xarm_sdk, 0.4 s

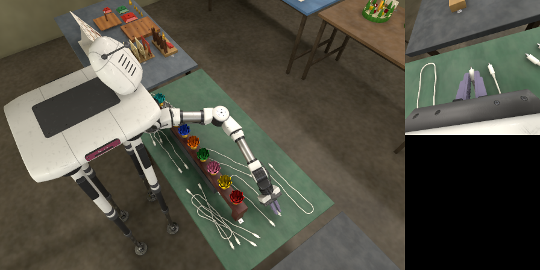R 552 -668 854, 3 -72 -70, -100 1 -6, 11. Base. Camera -20 -858 2248, 32 47 -82, 81 -58 -2
arm.set_servo_cartesian([552.4, -667.5, 854.2, -175.2, -45.5, -94.2])
arm.set_gripper_position(81)
base.move(0.0, 0.0, 0.0)

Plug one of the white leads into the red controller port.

arm.set_servo_cartesian([566.4, -611.0, 910.8, -162.4, -41.2, -116.4])
arm.set_gripper_position(2)
